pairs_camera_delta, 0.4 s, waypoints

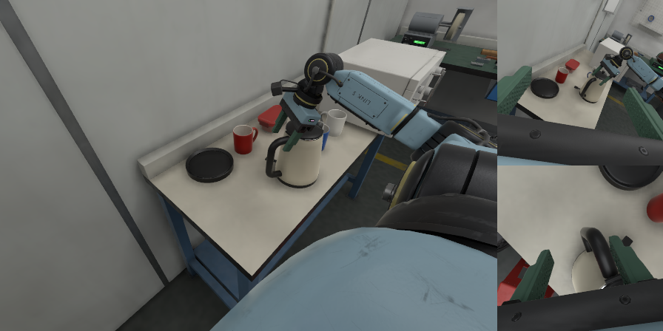R 94 -78 661, -36 67 65, -33 -74 58, 68. L -294 6 167, 38 -53 76, 92 12 -38, 110. Camera 606, 0 -74 -67

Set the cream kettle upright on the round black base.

R: position x=+13 y=+36 z=-11 rotation rx=+12.5 ry=+6.8 rz=+20.1 | L: position x=+0 y=+0 z=+0
